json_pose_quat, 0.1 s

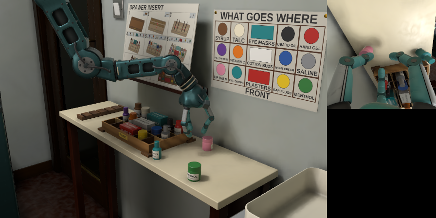R 519 -186 905, 6 1 -100, -83 56 -4, 44, tips 0 -30 152, 26 15 153, -26 15 153. Base. Camera -54 -1131 1335, 41 86 -31, 90 -44 -1
{"arm": {"position": [0.519, -0.186, 0.905], "rotation": [0.029, -0.468, 0.883, -0.009], "gripper": 0.044, "thumb": [0.000, -0.030, 0.152], "index": [0.026, 0.015, 0.153], "middle": [-0.026, 0.015, 0.153]}, "base": [0.000, 0.000, 0.000]}

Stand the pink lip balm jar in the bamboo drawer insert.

{"arm": {"position": [0.560, -0.188, 0.903], "rotation": [0.006, -0.499, 0.866, -0.001], "gripper": 0.045, "thumb": [0.000, -0.031, 0.153], "index": [0.027, 0.015, 0.153], "middle": [-0.027, 0.015, 0.153]}}
